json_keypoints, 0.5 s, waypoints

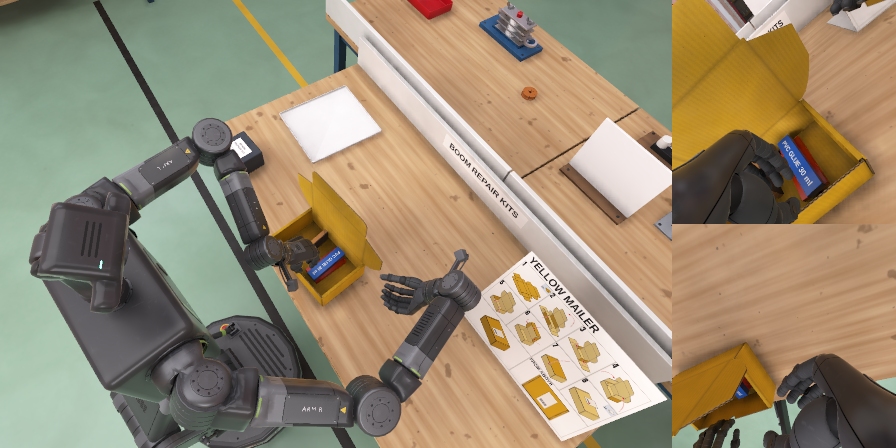R 485 -246 1019, -40 87 -30, 8 -30 -95, 40, tips 15 19 125, 21 74 126, 4 74 125, -13 75 122, -27 77 109. L 372 -40 923, -3 1 -100, -99 10 3, 19, tips 15 -30 124, 21 -64 125, 4 -64 125, -13 -65 121, -28 -67 109. Base. Camera 131 -434 2060, 31 34 -89, 76 -65 1
{"right": {"points": [532.2, -349.7, 1055.0, 482.4, -236.7, 1047.0, 487.0, -254.5, 990.2], "thumb": [15.2, 19.5, 124.5], "index": [21.0, 74.1, 125.7], "middle": [4.0, 74.2, 125.2], "ring": [-12.5, 74.7, 121.9], "little": [-27.4, 76.8, 109.3]}, "left": {"points": [375.5, -40.6, 1043.1, 353.0, -37.6, 923.7, 392.0, -41.6, 922.7], "thumb": [14.8, -29.7, 124.0], "index": [21.0, -63.9, 125.2], "middle": [4.2, -64.1, 124.9], "ring": [-12.9, -64.8, 121.4], "little": [-27.9, -66.9, 109.3]}, "base": [0.0, 0.0, 0.000]}

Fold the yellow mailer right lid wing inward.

{"right": {"points": [514.7, -345.6, 1053.3, 515.1, -223.0, 1070.4, 491.8, -230.1, 1015.3], "thumb": [15.4, 19.1, 124.4], "middle": [4.0, 74.6, 125.7], "ring": [-12.5, 74.5, 121.8], "little": [-27.4, 77.4, 109.3]}, "left": {"points": [369.6, -45.8, 1036.3, 346.4, -43.4, 917.0, 386.0, -46.7, 915.8], "thumb": [14.9, -29.4, 124.1], "index": [21.0, -64.4, 125.4], "middle": [4.2, -64.3, 125.0], "ring": [-12.9, -65.1, 121.7], "little": [-27.7, -67.4, 109.2]}}
